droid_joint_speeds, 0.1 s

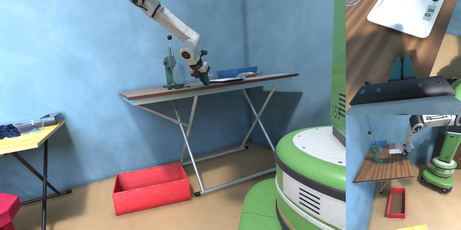R joints 31 91 133 106 -14 -28 88, 452 -496 658, -14 -66 -74, -98 20 0, 8. Torso joints 307. Camera 138 577 703, 45 -88 -19, -90 -43 -12

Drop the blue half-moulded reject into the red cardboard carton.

[-0.13, 0.26, -0.09, 0.17, -0.13, 0.06, -0.07, 0.93, -0.001]
